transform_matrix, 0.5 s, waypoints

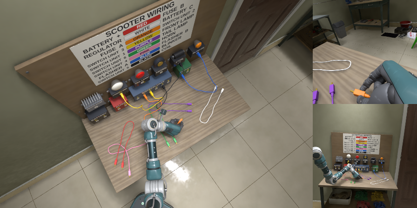R 164 -689 37, -12 -71 -70, -98 17 -1, 2, tips 15 34 124, 17 56 125, 7 44 63, -10 41 57, -22 41 52. Base. Camera 144 -379 1127, 17 -29 -94, -87 -49 0
matrix: -0.132 -0.985 -0.116 0.164 -0.687 0.175 -0.705 -0.689 0.714 -0.013 -0.700 0.037; gripper: 0.002; thumb: 0.015 0.034 0.124; index: 0.017 0.056 0.125; middle: 0.007 0.044 0.063; ring: -0.010 0.041 0.057; little: -0.022 0.041 0.052
base: 0.000 0.000 0.000

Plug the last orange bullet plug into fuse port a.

matrix: 0.006 -0.995 0.096 0.161 -0.700 -0.073 -0.710 -0.624 0.714 -0.063 -0.697 0.082; gripper: 0.000; thumb: 0.018 0.046 0.120; index: 0.019 0.044 0.120; middle: 0.006 0.045 0.063; ring: -0.011 0.044 0.055; little: -0.022 0.042 0.051
